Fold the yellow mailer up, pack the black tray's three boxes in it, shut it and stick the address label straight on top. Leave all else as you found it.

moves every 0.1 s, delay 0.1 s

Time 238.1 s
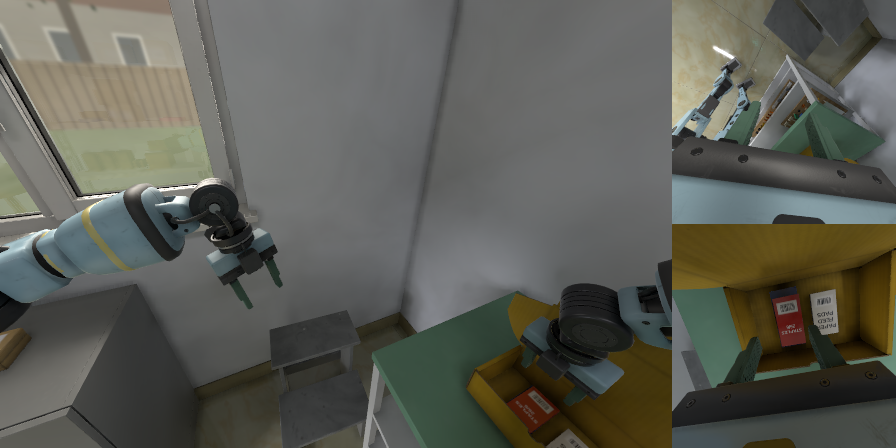C528 R599619310515598510542502410062e626518253 L462588334524597501572482567060e385552293

R465467507499491510500
R466467506499491510500
R466467506498491510500
R466467507498492510500
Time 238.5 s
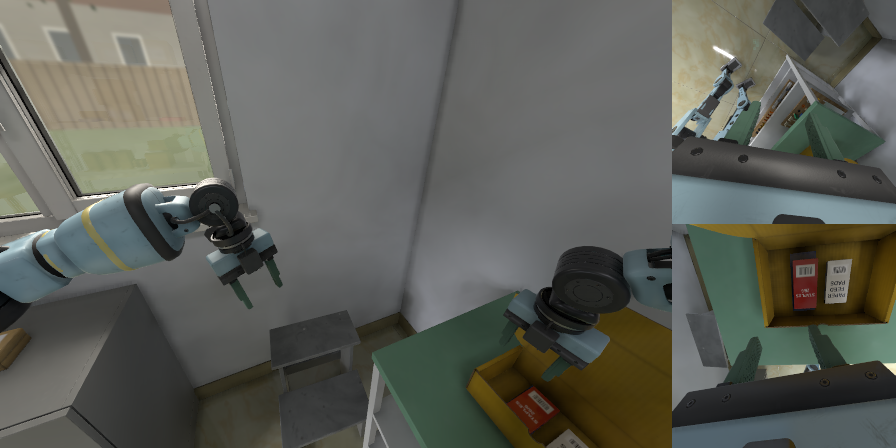C528 R585605313499600509554508416062e625515252 L462588334524597501572482567060e385552293

R466468507499492510500
R466467506499491510497
R466467505498491510500
R467468506498492510500
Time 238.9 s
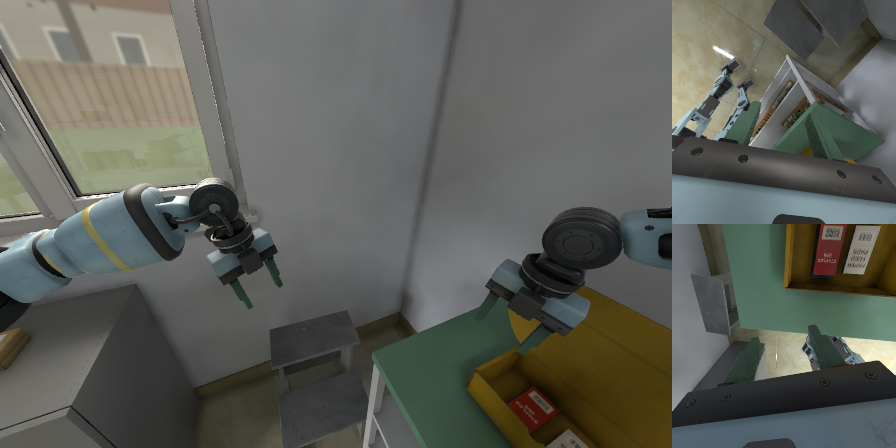C528 R570590315484599505563514424059e622512254 L462588334524597501572482567060e385552293

R477478504499494507500
hold
R499499500
hold
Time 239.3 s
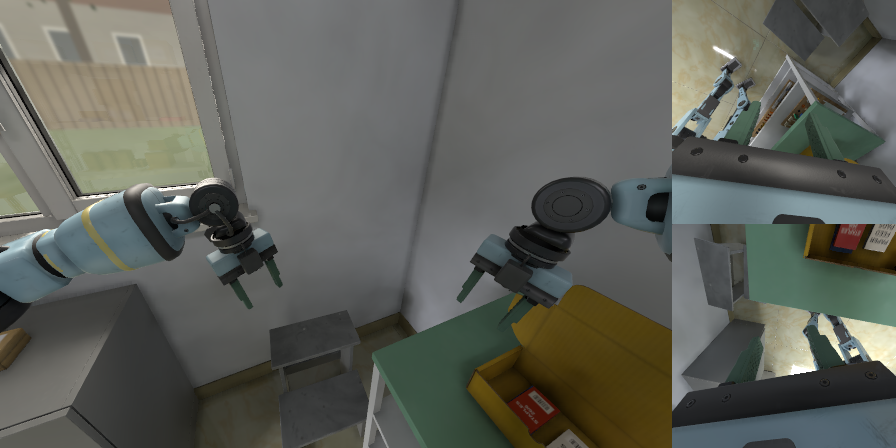C528 R562583316476597503567518428059e621512255 L462588334524597501572482567060e385552293

hold
B501501496
B501503489
B502505480
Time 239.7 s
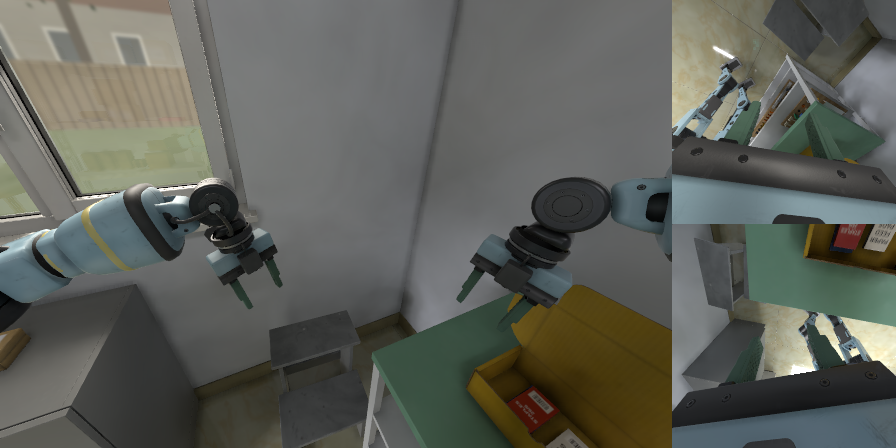C528 R562583317476597503567518428059e620512254 L462588334524597501572482567060e385552294

B504506471
B505508462
B506510453
B507512446
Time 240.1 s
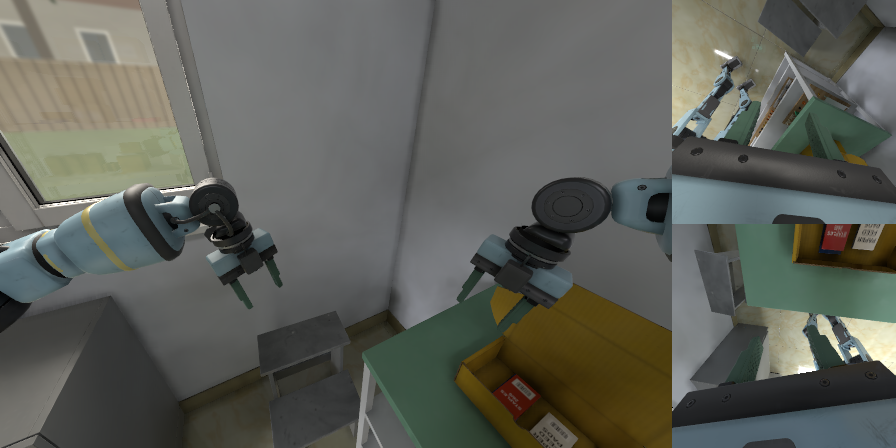C528 R562583316476597503567519428059e621512253 L462588334524597501572482567060e386552296

B508513440
B509515434
B509516429
B510516425
